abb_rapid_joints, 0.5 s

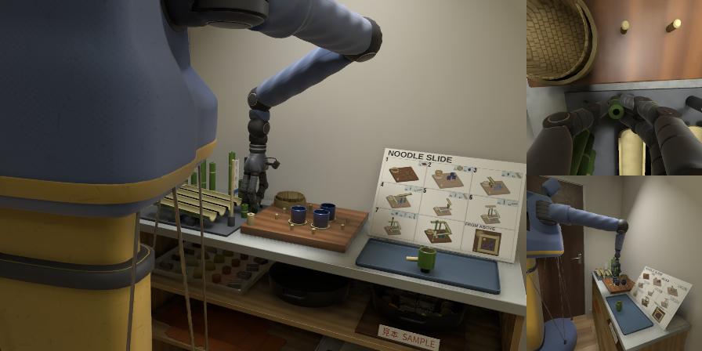R joints 85 25 -115 88 -63 -1 -11, 777 -119 850, -4 1 -100, -96 28 4, 16, tips 0 -20 176, 15 18 178, -15 19 178. Torso joints 860. Base. Camera -751 -500 1341, 94 22 -24, 23 -97 3
MoveAbsJ [85.5,25.4,-115.1,88.0,-63.2,-1.4,-10.8], vmax, fine, tool0;
g_MoveTo 16.2;
Set_thumb [0.0,-20.4,176.5];
Set_index [15.2,17.9,178.1];
Set_middle [-15.2,18.6,178.0];
Set_torso [860.4];
Set_base [0.0,0.0,0.0];

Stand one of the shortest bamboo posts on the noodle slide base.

MoveAbsJ [85.7,25.5,-115.0,88.4,-63.5,-1.3,-10.6], vmax, fine, tool0;
g_MoveTo 0.0;
Set_thumb [0.0,-4.0,169.6];
Set_index [15.2,2.8,172.4];
Set_middle [-15.2,4.6,173.0];
